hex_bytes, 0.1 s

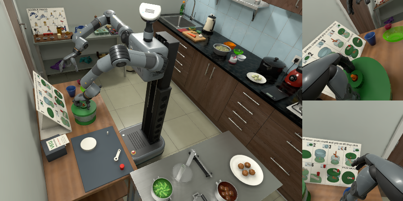R -514 838 1206, 9 87 -48, -98 -1 -21, 90, tips 17 -7 124, 28 100 125, 6 100 125, -13 40 66. L -368 959 971, -2 100 3, 96 3 -27, 64, tips 8 -3 122, 27 -84 124, 6 -84 124, -13 -40 66. Base. Camera 1892, 8 66 75, 99 -12 0

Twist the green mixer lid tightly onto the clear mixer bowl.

8008008008008008000EC8008008008008008008008008008008008007FB7FA7F68008008007CA8127E57FE800800800800800800800800800800800803
